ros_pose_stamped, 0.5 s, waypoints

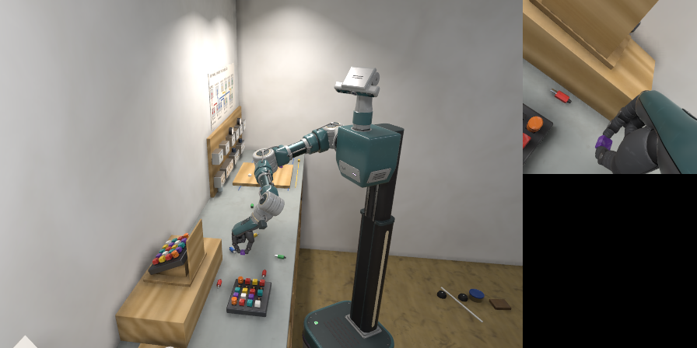R 601 62 99, 0 -1 -100, 86 -52 0, 4, tips 17 33 124, 16 60 126, 7 45 63, -10 43 56, -22 41 51. Base. Camera 979 1096 866, -37 -84 -39, -91 40 0
pose: {position: {x: 0.6013, y: 0.0618, z: 0.0991}, orientation: {x: 0.871, y: 0.491, z: -0.003, w: 0.003}}
gripper: {position: 0.0044}
thumb: {thumb_x: 0.0165, thumb_y: 0.0329, thumb_z: 0.1239}
index: {index_x: 0.0161, index_y: 0.0598, index_z: 0.1256}
middle: {middle_x: 0.0068, middle_y: 0.0448, middle_z: 0.0625}
ring: {ring_x: -0.0100, ring_y: 0.0425, ring_z: 0.0560}
little: {little_x: -0.0218, little_y: 0.0415, little_z: 0.0513}
base: {forward: 0.0000, left: 0.0000, turn_left: 0.000}

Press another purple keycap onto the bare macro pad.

pose: {position: {x: 0.6357, y: 0.1272, z: 0.0786}, orientation: {x: 0.879, y: 0.477, z: -0.002, w: 0.004}}
gripper: {position: 0.0000}
thumb: {thumb_x: 0.0184, thumb_y: 0.0493, thumb_z: 0.1181}
index: {index_x: 0.0186, index_y: 0.0433, index_z: 0.1196}
middle: {middle_x: 0.0068, middle_y: 0.0448, middle_z: 0.0624}
ring: {ring_x: -0.0095, ring_y: 0.0414, ring_z: 0.0572}
little: {little_x: -0.0211, little_y: 0.0406, little_z: 0.0520}
base: {forward: -0.0003, left: -0.0006, turn_left: -0.001}
